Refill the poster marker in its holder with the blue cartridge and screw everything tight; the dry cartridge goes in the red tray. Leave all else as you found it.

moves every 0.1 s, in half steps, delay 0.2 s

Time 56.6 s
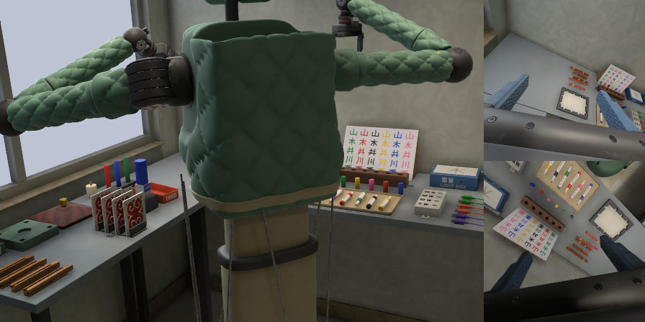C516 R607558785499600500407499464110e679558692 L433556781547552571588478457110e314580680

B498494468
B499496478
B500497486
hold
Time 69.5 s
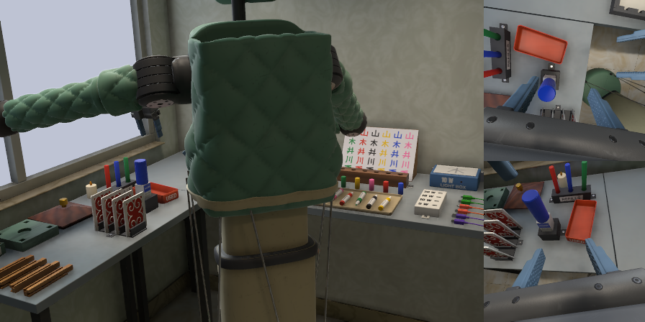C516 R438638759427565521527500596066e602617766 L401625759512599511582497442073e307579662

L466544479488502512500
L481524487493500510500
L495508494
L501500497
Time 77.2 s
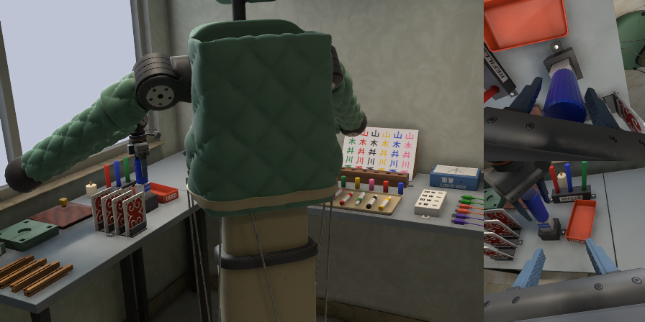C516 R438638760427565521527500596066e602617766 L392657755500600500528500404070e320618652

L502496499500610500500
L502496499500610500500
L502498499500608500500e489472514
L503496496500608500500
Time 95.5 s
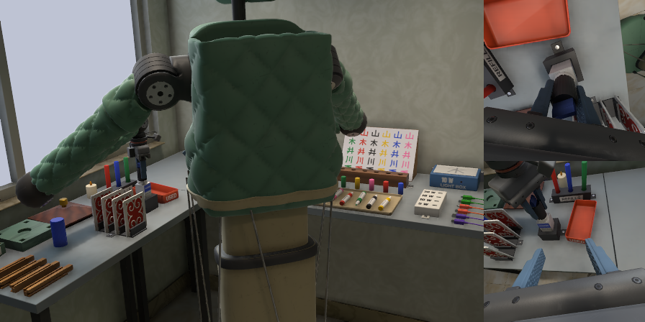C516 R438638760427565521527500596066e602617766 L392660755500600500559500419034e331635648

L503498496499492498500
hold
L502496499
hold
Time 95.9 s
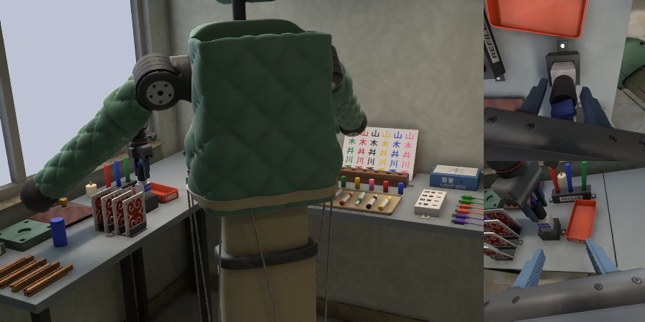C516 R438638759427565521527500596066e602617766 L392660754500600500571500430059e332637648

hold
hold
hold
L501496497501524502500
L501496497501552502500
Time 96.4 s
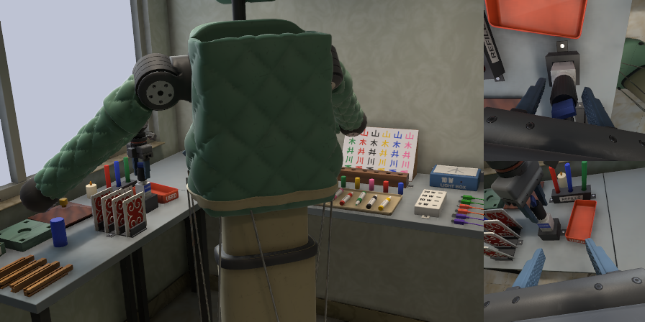C516 R438638760427565521527500596066e602617766 L392660755501600500571499430059e332637648

L502496499500580500500
L504498498500600500500e468454517
L504498498500608500500
L502496499500610500500
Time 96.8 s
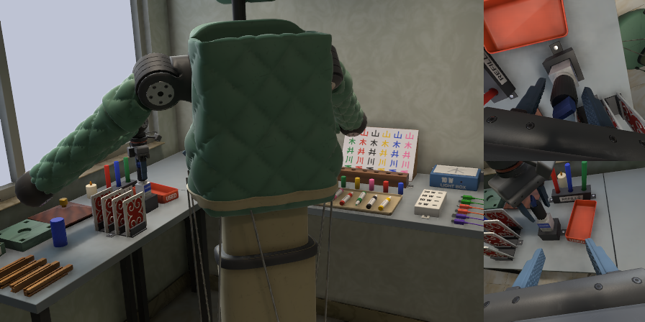C516 R438638759427565521527500596066e602617766 L392660754500600500525500403059e327629649

L502496499499608498500
L501496497499610498500
L501496497500610500500
L504496498502612499500
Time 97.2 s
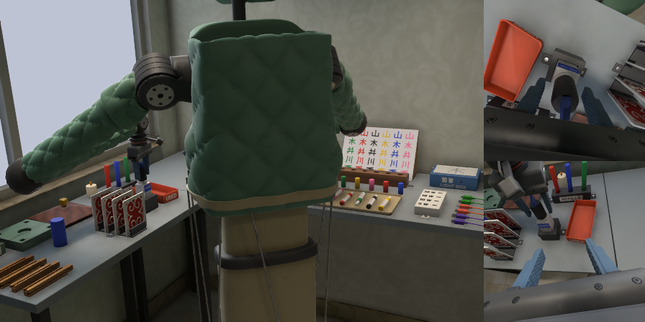C516 R438638760427565521527500596066e602617766 L392660755500600500448500415059e321620651

L504496498500612500500
L504496498500608500500
L504496498500608500500
L501498497500612500500
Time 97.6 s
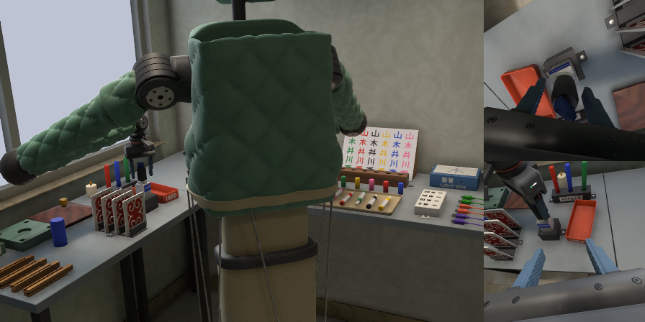C516 R438638759427565521527500596066e602617766 L392660754500600500404500470059e318615653

L502496499500610500500
L502496499500608500500
L504496498500608500500e490474516
L502496499500612500500
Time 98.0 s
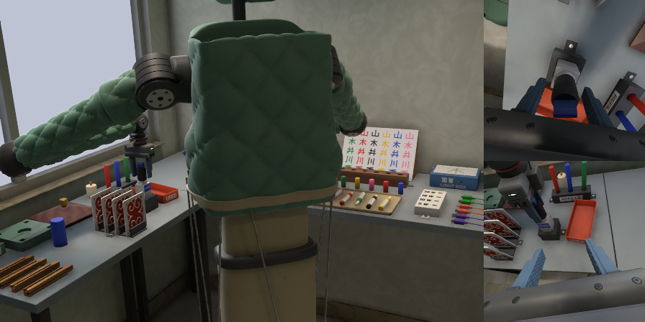C516 R438638759427565521527500596066e602617766 L392660755500600500413500549059e316609654

L501496497500610500500
L503498496500610500500
L504496498500610500500
L504496498500608500500
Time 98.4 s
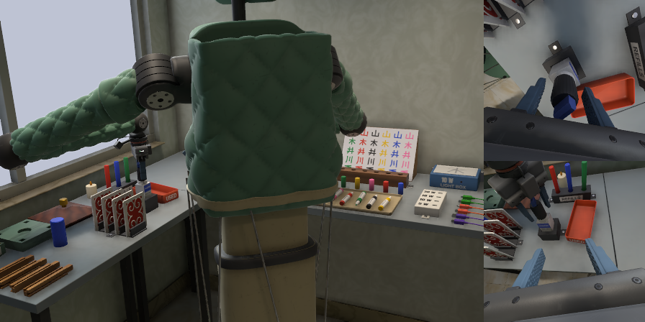C516 R438638760427565521527500596066e602617766 L392660754500600500486500599059e313602656

L502496499500610500500
L501498497500610500500
L502496499500610500500
L502496499500612500500
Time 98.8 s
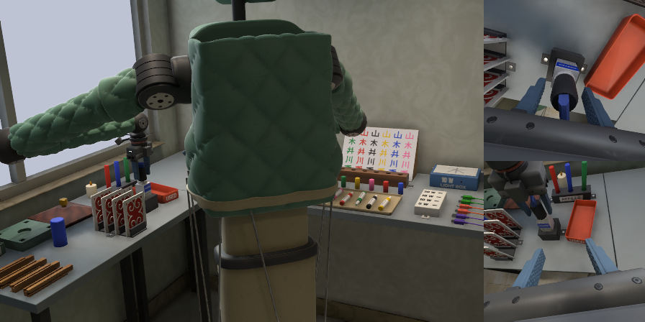C516 R438638759427565521527500596066e602617766 L392660754500600500552500585059e312599657

L504496498502608499500
L504498498502610499500
L504498498500612500500
L502496499500608500500e499482516
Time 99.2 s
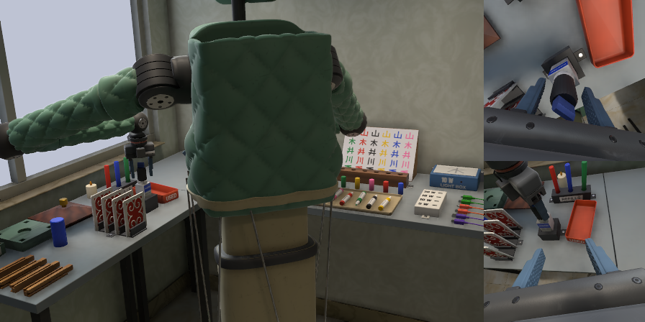C516 R438638759427565521527500596066e602617766 L392660754500600500599500511059e310594659

L502496499500588500500
L501496497500566500460
L503498496500538500460
L503496496500516500460
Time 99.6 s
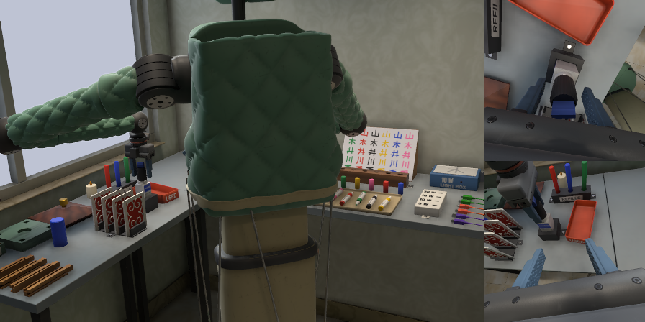C516 R438638760427565521527500596066e602617766 L392660755500600500588500452059e310591660

L502496499500504500460
L502498499500500500464
hold
hold
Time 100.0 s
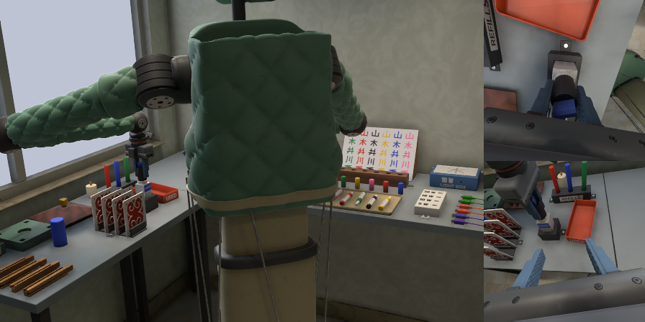C516 R438638759427565521527500596066e602617766 L392660755500600500582500442035e310590660

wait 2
L502496499500476500500
L504496498500448500500
L504496498500420500500
L504496498500400500500
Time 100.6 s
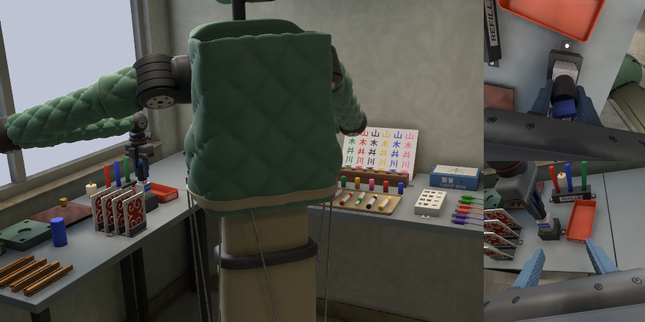C516 R438638759427565521527500596066e602617766 L392660755500600500588500452035e310591660

L504496498500390500500
L504496498500390500500
L504496498500388500500
L503496496500390500500e509520505
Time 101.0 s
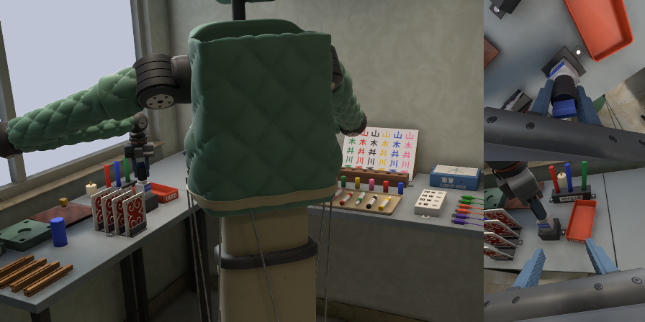C516 R438638759427565521527500596066e602617766 L392660755500600500598500522035e310594659

L503496496500388500500
L504496498499388498500
L504496498499390498500
L504498498497390499500
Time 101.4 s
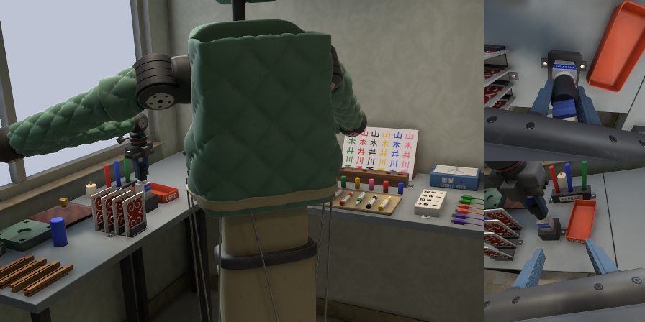C516 R438638760427565521527500596066e602617766 L392659755500600501542499591035e312599657

L504498498499390498500e511522504
L504496498499390498500
L503496496500388500500
L504496498500390500500
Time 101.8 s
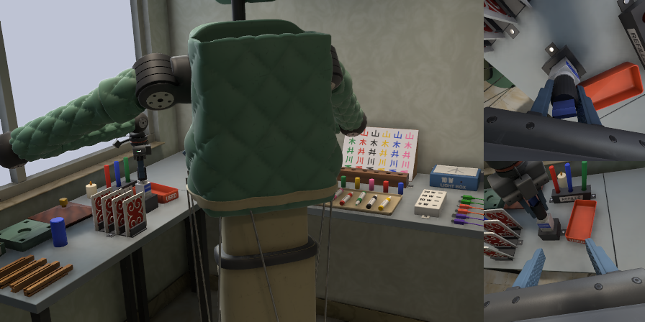C516 R438638759427565521527500596066e602617766 L392659755500600500472500596035e313602656

L504496498499390498500
L504496498499390498500
L504498498499390498500
L504496498500388500500
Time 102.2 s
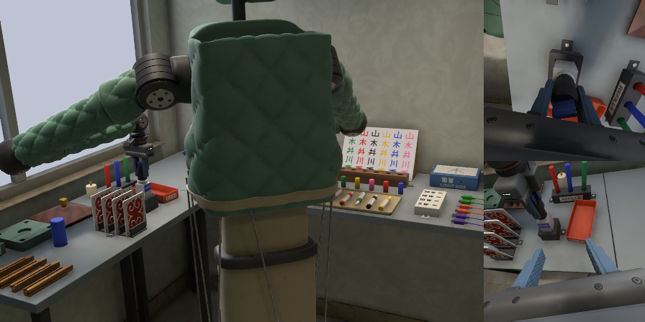C516 R438638759427565521527500596066e602617766 L392659755500600500412500547035e315607655

L504496498500392500500e513528500
L504498498499392498500
L504496498501388497500
L504496498502390499500
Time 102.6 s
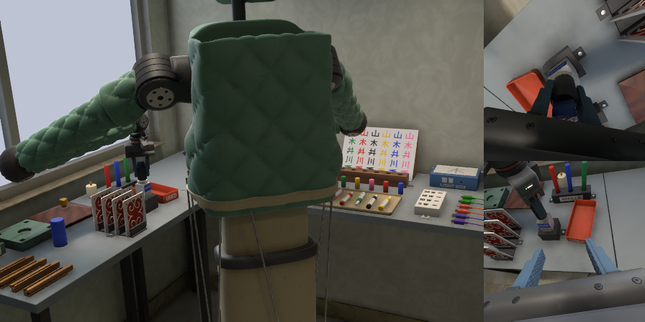C516 R438638759427565521527500596066e602617766 L392659755500600500409500459035e318614653

L504496498500388500500
L504498498500388500500
L504496498500388500500e523540498
L504496498502388499500
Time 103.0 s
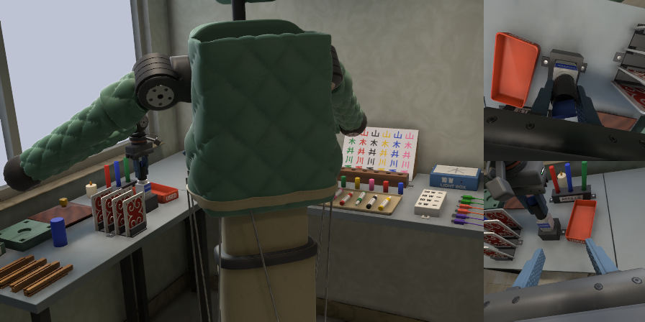C516 R438638759427565521527500596066e602617766 L392659754500600500466500406035e322622651

L504496498502392499500
L504496498500394500500
L504496498500412500500
L504498498500434500524
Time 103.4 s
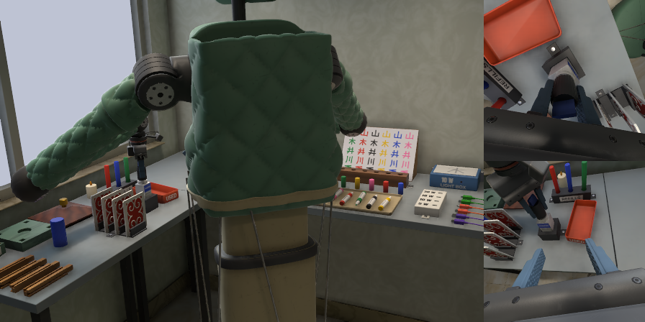C516 R438638759427565521527500596066e602617766 L392659754500600500544500410035e328631649

L504498498500462500500
L504496498500484500500
hold
hold
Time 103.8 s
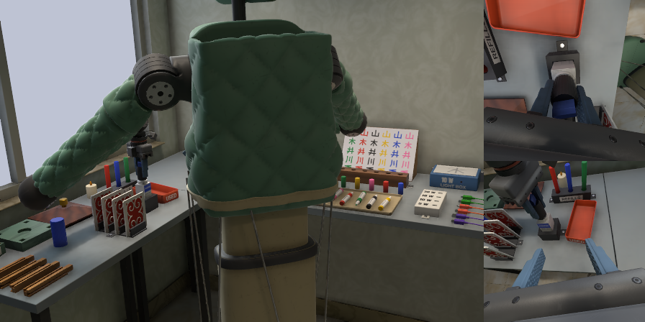C516 R438638759427565521527500596066e602617766 L392659754500600500570500429056e331636649

hold
hold
hold
L502498499500524500500
L502498499500552500500e482472513
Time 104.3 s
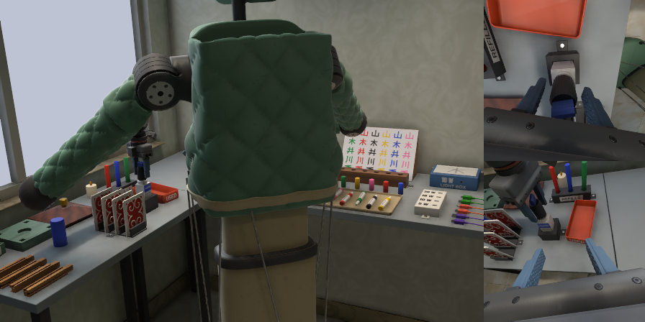C516 R438638759427565521527500596066e602617766 L392659754500600500570500429059e331636649

L502496499500578500500
L502496499500600500500
L501496497500606500500
L504496498502610499500
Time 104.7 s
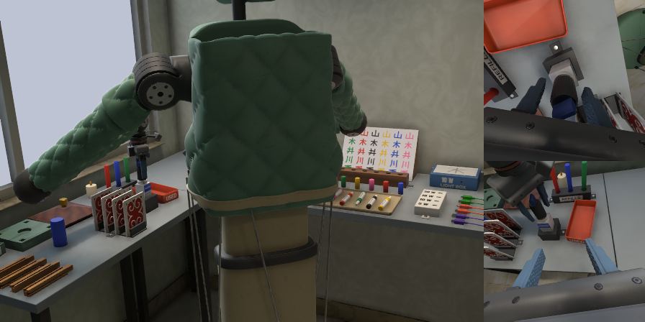C516 R438638759427565521527500596066e602617766 L392659755500600500525500403059e326628650

L504496498501610497500
L502496499500608500500
L501496497500610500500
L504496498500608500500
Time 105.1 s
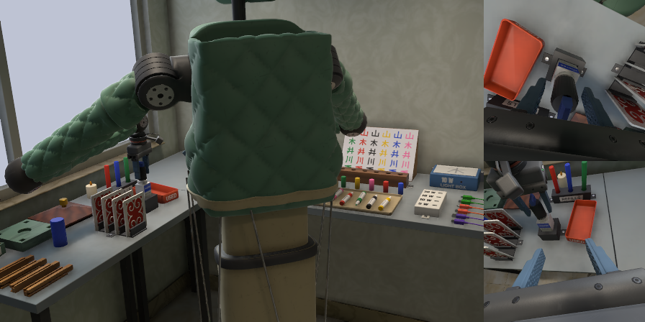C516 R438638759427565521527500596066e602617766 L392659755500600500447500415059e321619651

L502496499500610500500
L504496498500610500500
L504496498500610500500e486468518
L501496497500608500500
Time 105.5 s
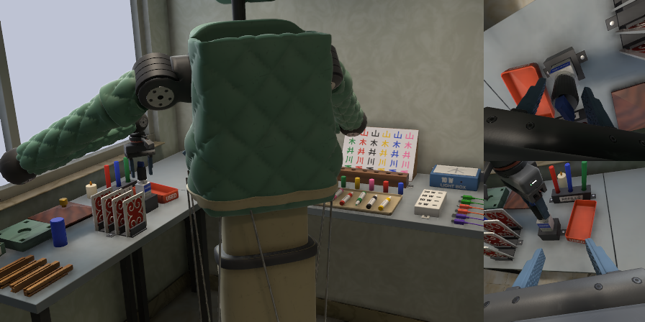C516 R438638760427565521527500596066e602617766 L392659755500600500402500479059e317613653

L502496499500610500500
L504498498500610500500
L502496499500608500500
L501496497500610500500
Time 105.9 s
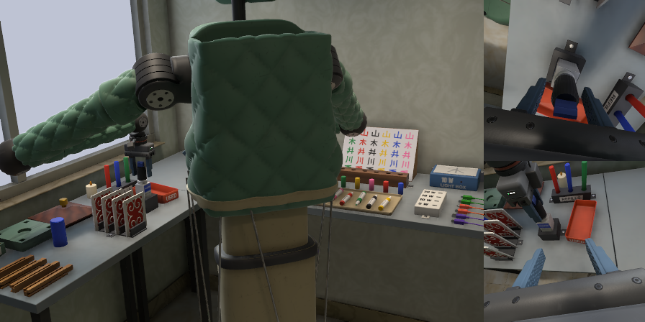C516 R438638759427565521527500596066e602617766 L392659755500600500416500555059e314606655

L501496497500610500500
L504498498500608500500
L504496498500608500500
L504496498500610500500
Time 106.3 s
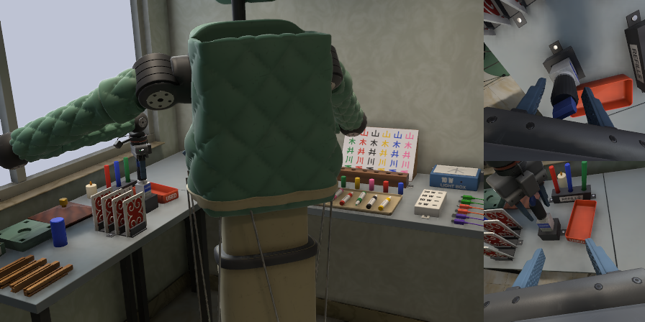C516 R438638759427565521527500596066e602617766 L392659754500600500482500598059e313602656

L502496499502608499500
L501498497500610500500
L501496497500610500500
L504498498500610500500
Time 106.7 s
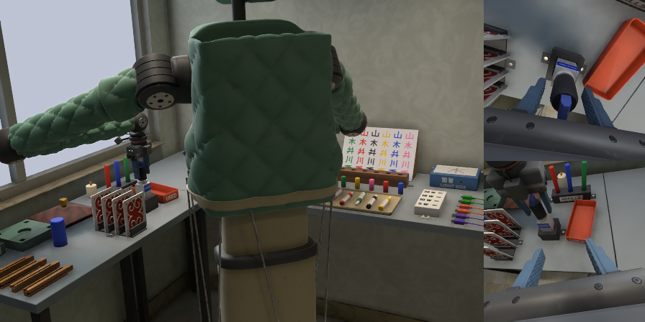C516 R438638760427565521527500596066e602617766 L392659754500600500558500582059e311598657

L504496498502610499500e496478515
L504496498500610500500
L502496499500608500500
L502498499500606500500
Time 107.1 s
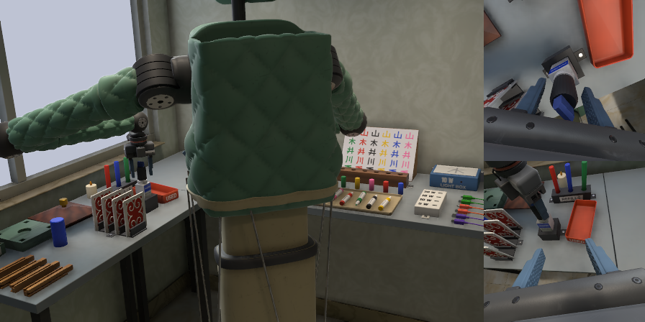C516 R438638759427565521527500596066e602617766 L392659754500600500599500514059e310593659

L502496499500588500500
L504496498500562500460
L504496498500536500460
L501498497500516500460
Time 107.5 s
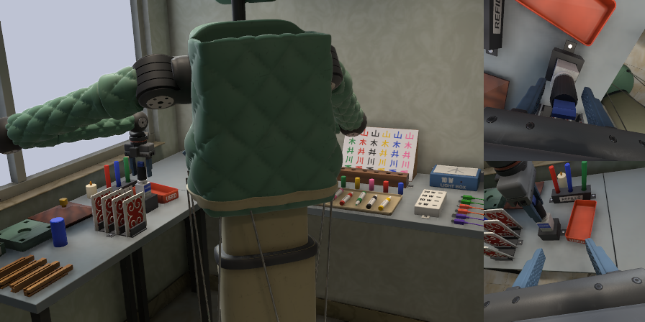C516 R438638760427565521527500596066e602617766 L392659755500600500590500457059e310591660

L501498497500504500460
L501498497500500500465
hold
L504498498
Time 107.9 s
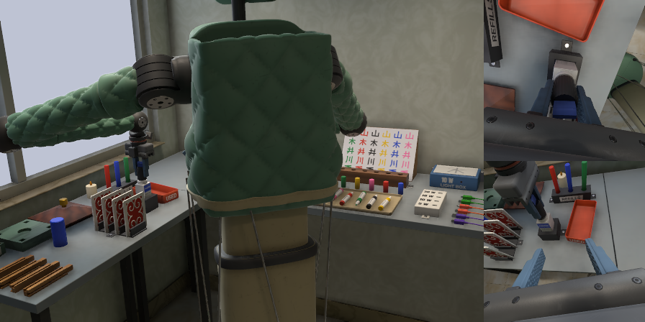C516 R438638759427565521527500596066e602617766 L392659755500600500584500446034e309590660

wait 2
L504496498500476500500
L504496498500448500500
L504494498500420500500
L504494498500402500500
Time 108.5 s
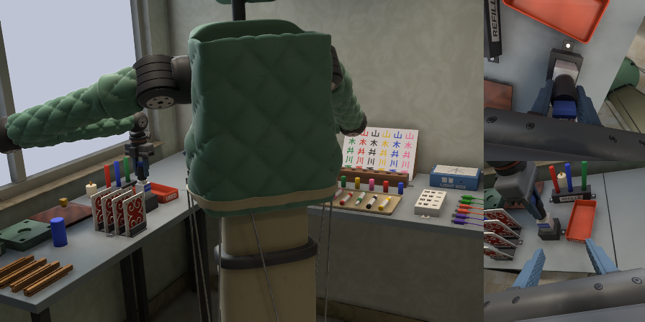C516 R438638760427565521527500596066e602617766 L392659755500600500593500462034e310591660

L504494498500392500500
L503494496500390500500
L503494496500390500500
L504496498500390500500e506516504
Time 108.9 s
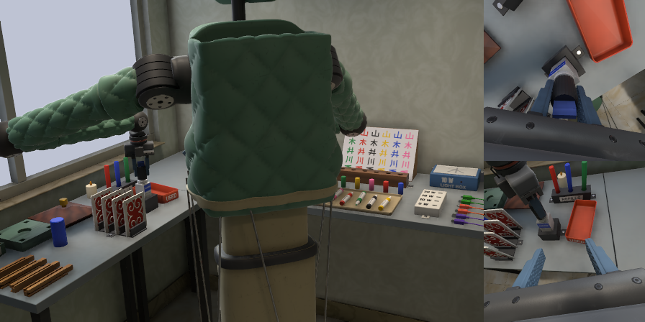C516 R438638759427565521527500596066e602617766 L392658754500600500593500536034e310595658

L504496498499392498500
L504496498499392498500
L504496498500392500500
L504496498500390500500
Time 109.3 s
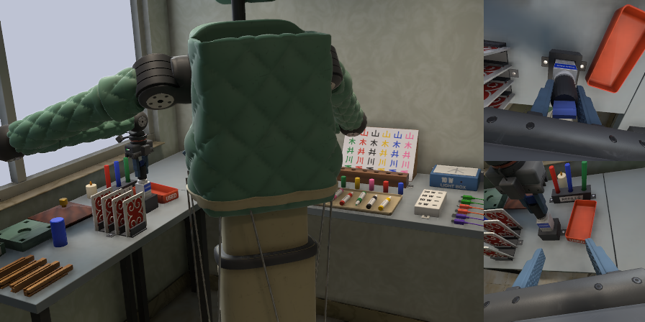C516 R438638759427565521527500596066e602617766 L392658754500600500548500587034e311597658

L504496498499392498500
L504496498499392498500
L504496498499392498500
L504496498499390498500
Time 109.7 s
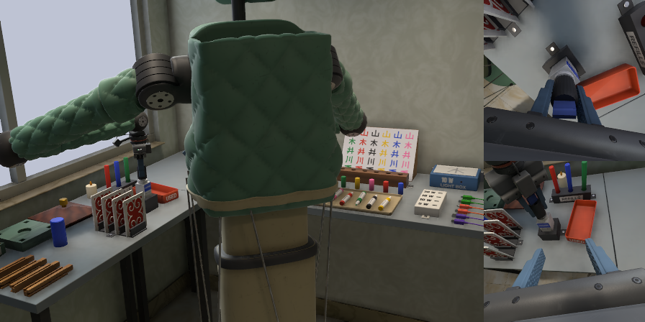C516 R438638759427565521527500596066e602617766 L392658755500600500471500596034e313601656

L504496498500390500500
L505498497500392500500e512526501
L504496498499390498500
L504496498501392497500
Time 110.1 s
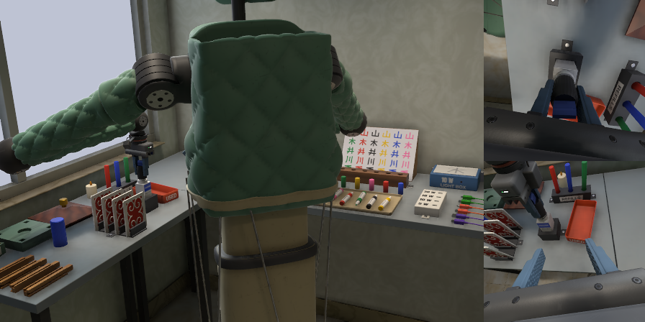C516 R438638759427565521527500596066e602617766 L392658754499600500407499536034e315607655

L504496498501390497500
L504496498500392500500
L504496498500392500500
L504498498502390499500
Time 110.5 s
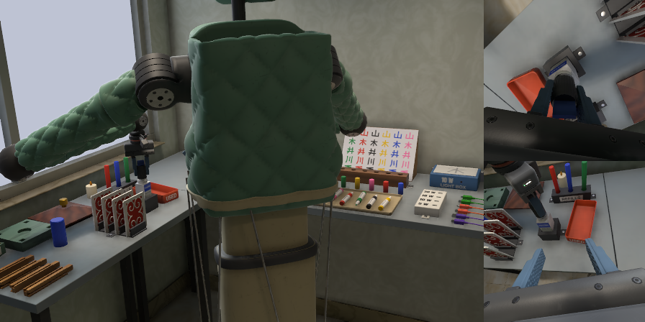C516 R438638759427565521527500596066e602617766 L392658754500600500409500459034e318613653

L504498498502388499500e519534498
L504496498500388500500
L502496499500390500500
L504496498502392499500
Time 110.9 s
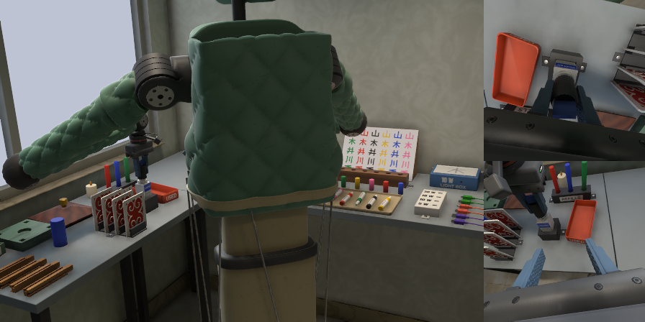C516 R438638759427565521527500596066e602617766 L392658754500600500467500406034e321620652

L504496498502392499500
L504496498500394500500e531544501
L504496498500410500500
L504496498500434500500
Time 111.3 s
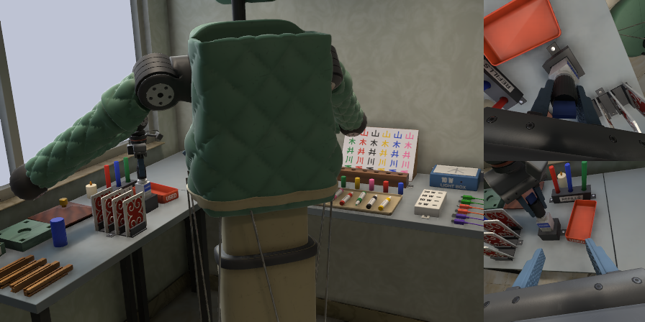C516 R438638759427565521527500596066e602617766 L392658754500600500544500410034e327629650

L504490498500462500500
L502484499500486500500
L502482499
L504482498
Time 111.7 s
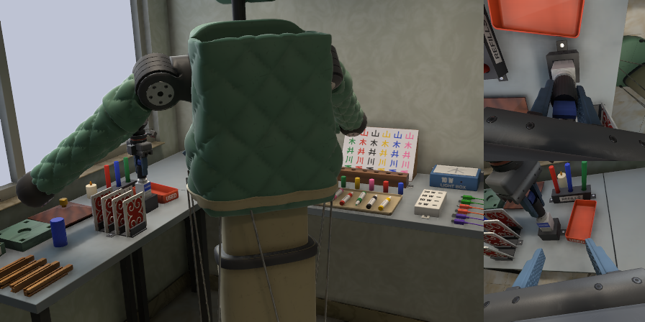C516 R438638759427565521527500596066e602617766 L392656754500600500570500428034e329633650

hold
L502492499
hold
hold
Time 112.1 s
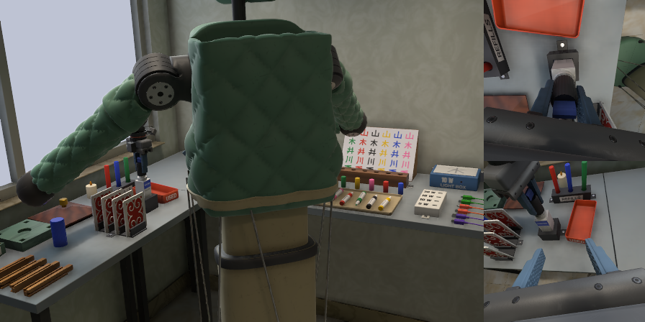C516 R438638759427565521527500596066e602617766 L392654754500600500570500428034e329632650

hold
L504504498
L504512498
L504514498
L501514497500500500525
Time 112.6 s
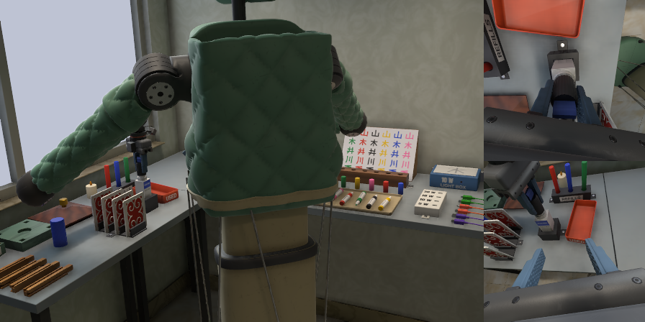C516 R438638759427565521527500596066e602617766 L392655755500600500569500428034e329632650

L501508497
hold
L504496498
hold
